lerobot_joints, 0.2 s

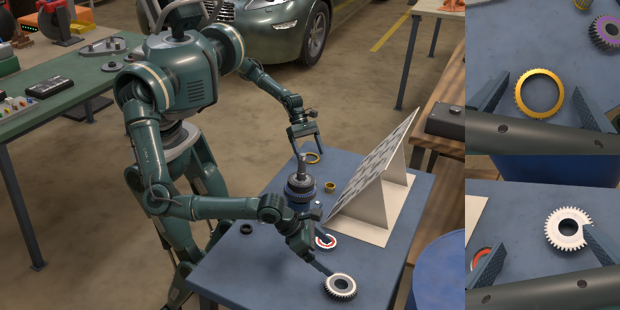R joints 37 31 -29 77 -133 53 -8, 657 -250 882, 67 29 -68, 39 -92 0, 106. L joints -18 55 -8 120 -128 43 -7, 400 272 824, 57 -38 -73, -56 -83 0, 88. Torso joints 415. Base. Camera 894 -1123 1756, -43 72 -54, 86 51 -1
{"right_j1.pos": 37.4, "right_j2.pos": 31.5, "right_j3.pos": -28.8, "right_j4.pos": 77.1, "right_j5.pos": -132.6, "right_j6.pos": 53.3, "right_j7.pos": -7.6, "right_grip.pos": 97, "left_j1.pos": -17.7, "left_j2.pos": 54.8, "left_j3.pos": -7.7, "left_j4.pos": 120.3, "left_j5.pos": -128.0, "left_j6.pos": 43.3, "left_j7.pos": -7.3, "left_grip.pos": 80, "t1.pos": 415.5, "forward.pos": 0.0, "left.pos": 0.0, "turn_left.pos": 0.0}

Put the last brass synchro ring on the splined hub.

{"right_j1.pos": 40.0, "right_j2.pos": 29.1, "right_j3.pos": -28.6, "right_j4.pos": 68.9, "right_j5.pos": -136.2, "right_j6.pos": 49.7, "right_j7.pos": -5.9, "right_grip.pos": 97, "left_j1.pos": -17.5, "left_j2.pos": 54.3, "left_j3.pos": -8.5, "left_j4.pos": 119.2, "left_j5.pos": -127.9, "left_j6.pos": 42.5, "left_j7.pos": -8.1, "left_grip.pos": 53, "t1.pos": 415.5, "forward.pos": 0.0, "left.pos": 0.1, "turn_left.pos": 0.0}
